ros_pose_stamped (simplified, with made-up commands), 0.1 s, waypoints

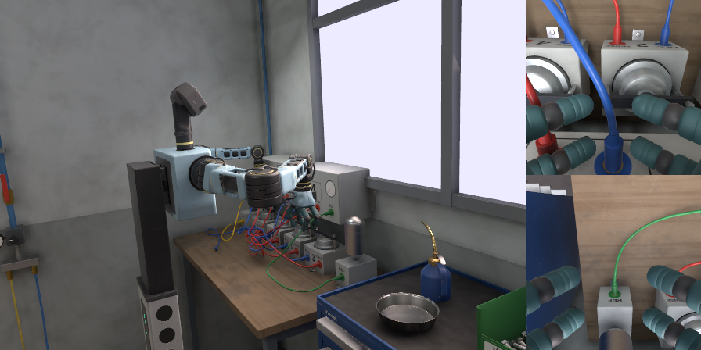R 344 -313 254, -2 0 -100, 0 100 0, 46, tips 19 -31 115, 19 31 115, -19 31 115, -19 -31 115. L 518 352 228, 5 0 -100, -1 100 0, 25, tips 19 20 109, 19 -21 109, -19 -21 109, -19 20 109. Base. Camera -325 -1436 674, 42 89 -17, 90 -44 -7
right_pose: {position: {x: 0.3442, y: -0.3130, z: 0.2539}, orientation: {x: 0.000, y: -1.000, z: 0.000, w: 0.011}}
right_gripper: {position: 0.0457}
right_thumb: {thumb_x: 0.0185, thumb_y: -0.0308, thumb_z: 0.1147}
right_index: {index_x: 0.0186, index_y: 0.0311, index_z: 0.1149}
right_middle: {middle_x: -0.0186, middle_y: 0.0307, middle_z: 0.1145}
right_ring: {ring_x: -0.0186, ring_y: -0.0310, ring_z: 0.1151}
left_pose: {position: {x: 0.5185, y: 0.3520, z: 0.2277}, orientation: {x: -0.007, y: 1.000, z: -0.001, w: 0.026}}
left_gripper: {position: 0.0248}
left_thumb: {thumb_x: 0.0185, thumb_y: 0.0200, thumb_z: 0.1093}
left_index: {index_x: 0.0186, index_y: -0.0210, index_z: 0.1094}
left_middle: {middle_x: -0.0186, middle_y: -0.0207, middle_z: 0.1092}
left_ring: {ring_x: -0.0186, ring_y: 0.0205, ring_z: 0.1094}
base: {forward: 0.0000, left: 0.0000, turn_left: 0.000}

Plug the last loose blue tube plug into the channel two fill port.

right_pose: {position: {x: 0.3448, y: -0.3131, z: 0.2537}, orientation: {x: -0.001, y: -1.000, z: 0.002, w: 0.011}}
right_gripper: {position: 0.0454}
right_thumb: {thumb_x: 0.0185, thumb_y: -0.0310, thumb_z: 0.1148}
right_index: {index_x: 0.0186, index_y: 0.0308, index_z: 0.1145}
right_middle: {middle_x: -0.0186, middle_y: 0.0315, middle_z: 0.1146}
right_ring: {ring_x: -0.0186, ring_y: -0.0307, ring_z: 0.1147}
left_pose: {position: {x: 0.4377, y: 0.3437, z: 0.2574}, orientation: {x: 0.140, y: 0.990, z: -0.004, w: 0.020}}
left_gripper: {position: 0.0230}
left_thumb: {thumb_x: 0.0185, thumb_y: 0.0206, thumb_z: 0.1089}
left_index: {index_x: 0.0186, index_y: -0.0193, index_z: 0.1095}
left_middle: {middle_x: -0.0186, middle_y: -0.0204, middle_z: 0.1089}
left_ring: {ring_x: -0.0186, ring_y: 0.0204, ring_z: 0.1090}
base: {forward: -0.0002, left: 0.0000, turn_left: 0.000}
